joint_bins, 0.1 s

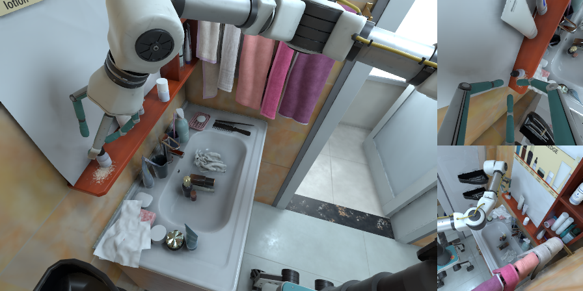R joints 93 23 -78 70 -113 78 55, 764 -35 533, 53 6 -85, -84 17 -51, 35, tips 0 -24 200, 21 12 200, -21 12 200. Torso joints 514. Base. Camera 453 211 895, 13 -65 -75, -96 -27 6

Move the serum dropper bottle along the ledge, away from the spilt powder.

129 126 127 124 128 130 122 52 128 128 128 128 128 128 128 128 128 128 128 128 128
